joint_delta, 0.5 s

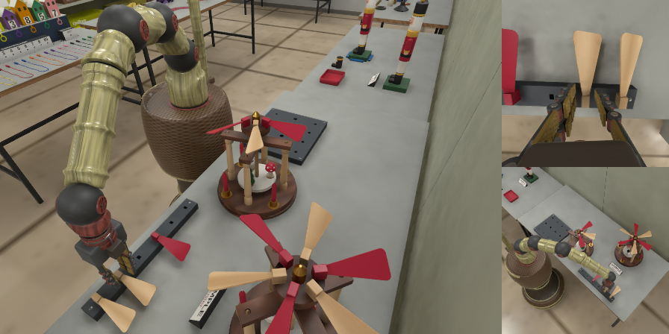R joints 66 46 22 58 -5 56 -68, 321 -685 35, -7 -1 -100, 8 -100 0, 34. Torso joints 194. Base. Camera 814 -846 726, -38 65 -66, 87 48 -3

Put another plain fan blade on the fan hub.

R499499500500500500501466 B500500500
